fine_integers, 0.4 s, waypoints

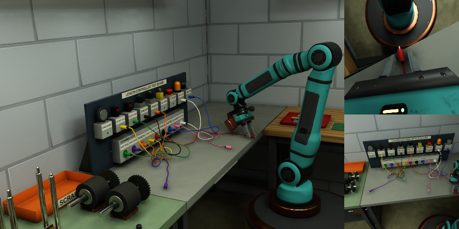R 331 -30 15, -43 2 -90, 5 100 0, 32. Camera -695 1761 668, 64 -72 -25, -75 -65 -5
33133,-2950,1512,-679,-27001,-153,3220

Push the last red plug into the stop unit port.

33200,-2959,1531,-665,-27060,-225,21
